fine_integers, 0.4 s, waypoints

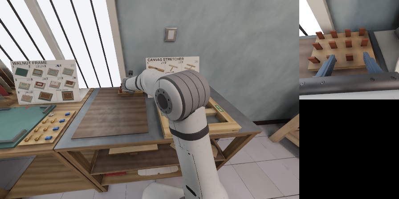R 641 414 70, 79 21 -58, 27 -96 1, 67. Base. Camera 10 166 461, 79 14 -60, 18 -98 0
64095,41392,6988,-26642,-3741,-13836,6725,0,0,0

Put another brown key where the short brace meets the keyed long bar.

65023,41635,6277,-26561,-3673,-13807,2775,2,0,0
